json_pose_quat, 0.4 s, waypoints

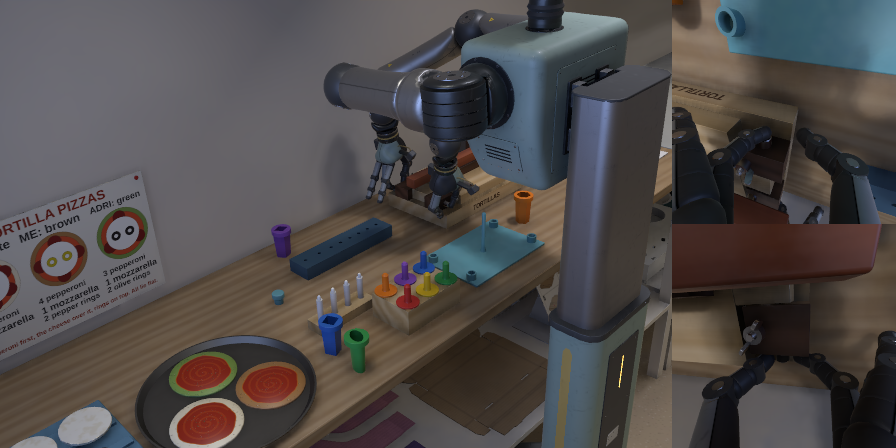R 615 -170 71, -3 -19 -98, -1 98 -19, 21, tips 0 -20 145, 23 100 131, 0 18 147, -23 100 132. L 420 -147 62, 21 -26 -94, 1 97 -26, 28, tips 0 23 145, 23 -101 131, 0 -22 146, -23 -102 129. Base. Camera -702 1170 949, 68 -56 -47, -67 -74 -8
{"right": {"position": [0.615, -0.170, 0.071], "rotation": [0.015, 0.005, -0.995, 0.096], "gripper": 0.021, "thumb": [0.000, -0.020, 0.145], "index": [0.023, 0.100, 0.131], "middle": [0.000, 0.018, 0.147], "ring": [-0.023, 0.100, 0.132]}, "left": {"position": [0.420, -0.147, 0.062], "rotation": [0.107, -0.007, 0.986, -0.131], "gripper": 0.028, "thumb": [0.000, 0.023, 0.145], "index": [0.023, -0.101, 0.131], "middle": [0.000, -0.022, 0.146], "ring": [-0.023, -0.102, 0.129]}, "base": [0.000, 0.000, 0.000]}

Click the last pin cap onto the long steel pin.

{"right": {"position": [0.630, -0.170, 0.070], "rotation": [0.035, 0.040, -0.997, 0.051], "gripper": 0.024, "thumb": [0.000, -0.021, 0.145], "index": [0.023, 0.102, 0.129], "middle": [0.000, 0.020, 0.147], "ring": [-0.023, 0.104, 0.129]}, "left": {"position": [0.421, -0.148, 0.062], "rotation": [0.108, -0.008, 0.986, -0.131], "gripper": 0.027, "thumb": [0.000, 0.024, 0.145], "index": [0.023, -0.103, 0.129], "middle": [0.000, -0.021, 0.147], "ring": [-0.023, -0.103, 0.129]}}
